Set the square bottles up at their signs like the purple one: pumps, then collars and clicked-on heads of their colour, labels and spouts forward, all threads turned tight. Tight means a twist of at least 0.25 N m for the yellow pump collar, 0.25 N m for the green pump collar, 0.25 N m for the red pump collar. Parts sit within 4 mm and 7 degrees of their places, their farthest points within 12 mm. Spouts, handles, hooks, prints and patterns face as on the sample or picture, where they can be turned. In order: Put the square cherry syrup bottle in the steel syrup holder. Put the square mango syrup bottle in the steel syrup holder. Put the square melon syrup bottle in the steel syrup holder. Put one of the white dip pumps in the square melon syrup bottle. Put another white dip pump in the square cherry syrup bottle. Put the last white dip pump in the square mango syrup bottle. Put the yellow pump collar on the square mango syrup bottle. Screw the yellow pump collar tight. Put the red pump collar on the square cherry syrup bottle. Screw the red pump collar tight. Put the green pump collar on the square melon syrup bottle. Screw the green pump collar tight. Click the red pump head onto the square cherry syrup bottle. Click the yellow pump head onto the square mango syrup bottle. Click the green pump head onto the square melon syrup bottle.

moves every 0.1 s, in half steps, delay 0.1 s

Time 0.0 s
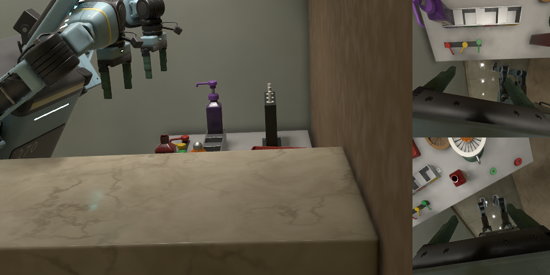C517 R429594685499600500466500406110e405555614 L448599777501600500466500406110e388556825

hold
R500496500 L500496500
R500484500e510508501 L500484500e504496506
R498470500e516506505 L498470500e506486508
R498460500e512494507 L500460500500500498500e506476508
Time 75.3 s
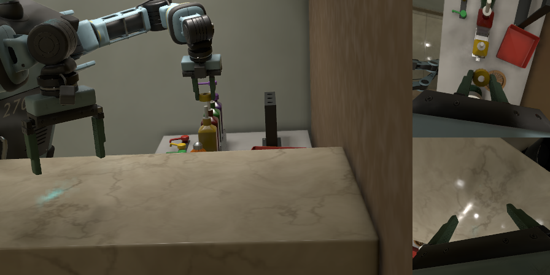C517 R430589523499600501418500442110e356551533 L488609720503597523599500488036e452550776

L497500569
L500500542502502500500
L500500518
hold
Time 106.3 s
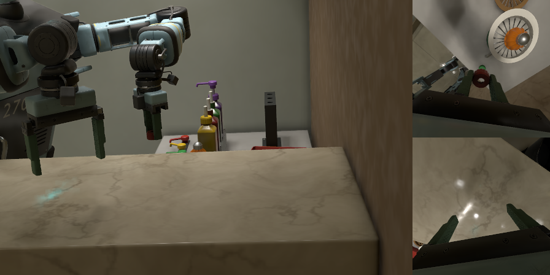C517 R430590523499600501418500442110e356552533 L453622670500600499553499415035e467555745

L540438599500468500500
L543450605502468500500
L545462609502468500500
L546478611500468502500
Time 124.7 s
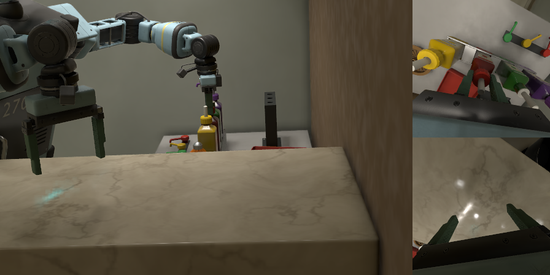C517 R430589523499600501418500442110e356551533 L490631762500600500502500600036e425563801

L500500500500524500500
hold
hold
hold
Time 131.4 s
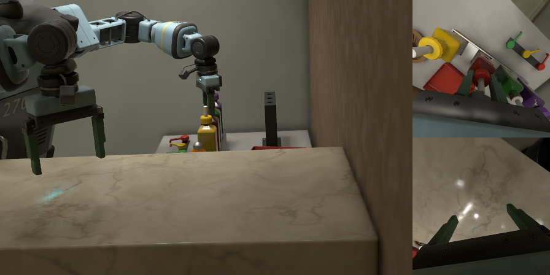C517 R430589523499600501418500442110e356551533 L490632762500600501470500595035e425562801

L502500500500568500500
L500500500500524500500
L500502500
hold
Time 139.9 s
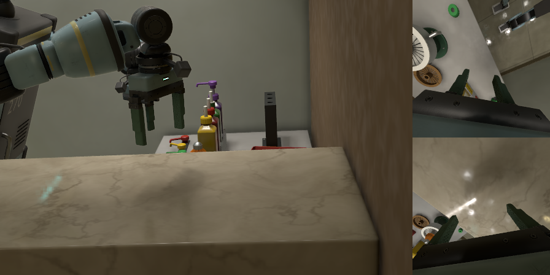C517 R468590559499600500443500418110e395551544 L442626703500600501427499568054e427583776

L500524375498476498500e537510383
L499534379498476500500
L498548385498478500500
L498572402498478500500
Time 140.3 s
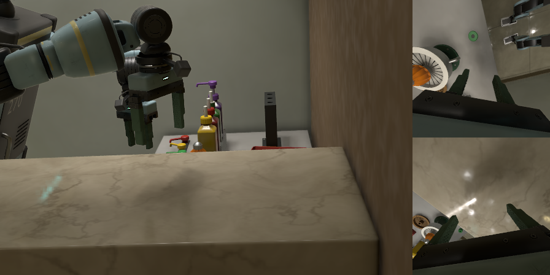C517 R468589559499600501443500418110e395551544 L442633676500600501416499554054e435585751

L500590424498478500500
L500600453498480500500
L501596476498482498500
L502574492498486500500
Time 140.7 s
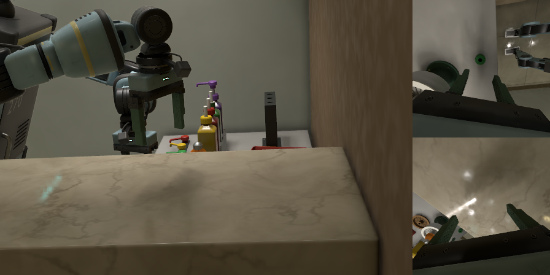C517 R468590559499600501443500418110e395551544 L441648659499600501409499541054e433595734

L500546500498492500500
L502522502
hold
hold
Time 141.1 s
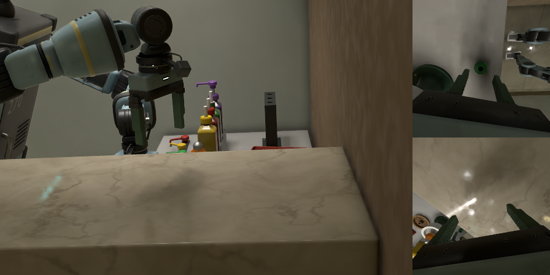C517 R468589559499600501443500418110e395551544 L441662657500600501406500533054e430601733

hold
L500512500
L500528498
L501546496500500502500e493514492
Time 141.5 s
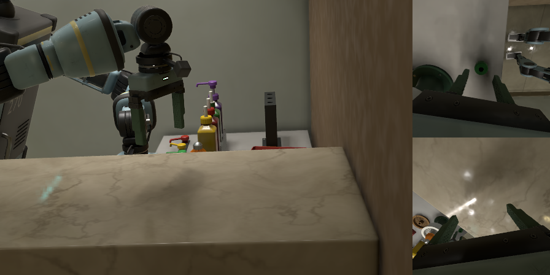C517 R468589559499600501443500418110e395551544 L441663657500600500406500533054e430601733

L501554496
L500546498
L500532500498500500500
L500516500
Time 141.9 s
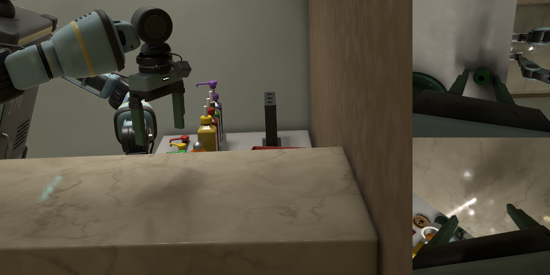C517 R468589559499600501443500418110e395551544 L441674657499600500406499533054e428605731

hold
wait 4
L500500498
hold
hold
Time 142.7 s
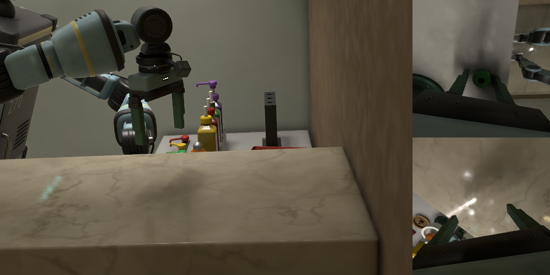C517 R468589559499600501443500418110e395551544 L441676657500600500406500533054e428606731

hold
L500498500500500500479
hold
hold
hold
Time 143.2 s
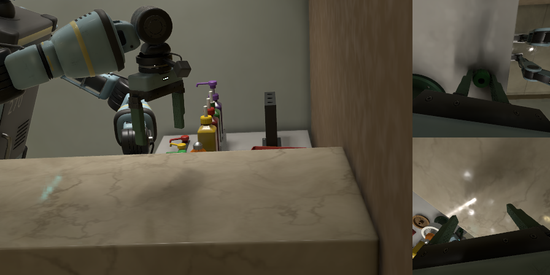C517 R468589559499600501443500418110e395551544 L441675657500600500406500533038e428606731

L502492500
L500478500
L500452500500488500496
L500422502500468500500
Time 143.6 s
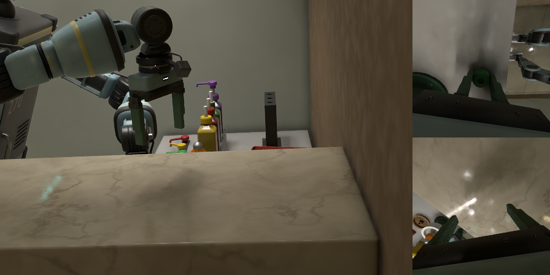C517 R468589559499600501443500418110e395551544 L441672657500600500405500532036e428605731

L500396502500448500500
L500382502500432500500e520462504
L499378512500424500500e519460508
L502378529500420500500e525442526
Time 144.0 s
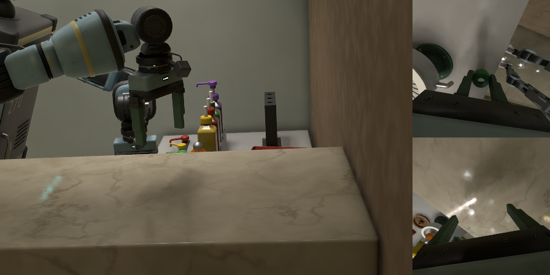C517 R468589559499600501443500418110e395551544 L442648657500600499401500490035e431599733

L502398558500420502500e527426555
L505426591500420502500e518430588
L506456614500420500500e501450611
L506482626500420502500e481478621
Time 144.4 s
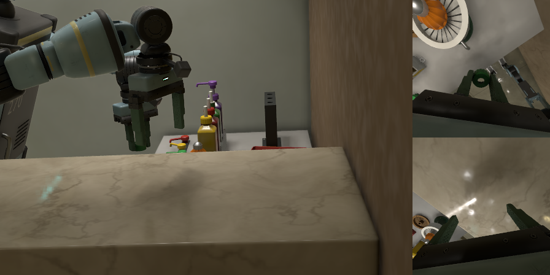C517 R468590559499600501443500418110e395551544 L443628672501600499424500435035e436585745

L505496630500420502500
L506502628500420502500
L507502628500420500500
L512500627500422500500
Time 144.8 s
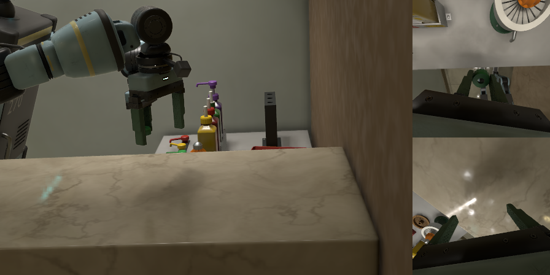C517 R468590559499600501443500418110e395551544 L444627700500600499475499403035e429583772

L519496625500422500500
L527492622500422500500e435476584
L540486619500420500500e440470571
L554480614500422500500
